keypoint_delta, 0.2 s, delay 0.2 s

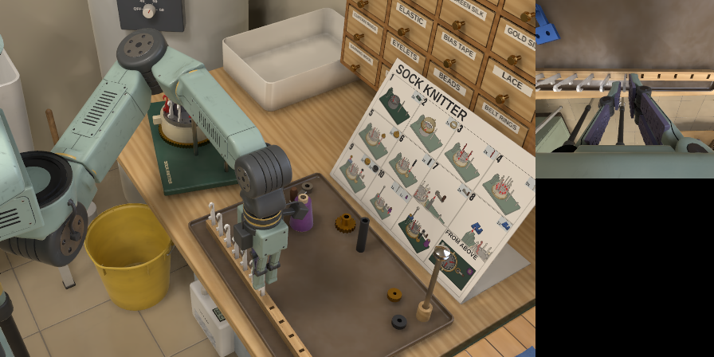R 3 928 751, 0 100 0, 50 0 -87, 12. Base. Camera 1016, 1 68 73, 100 -2 0

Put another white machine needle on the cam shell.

R500500500506500489494500511
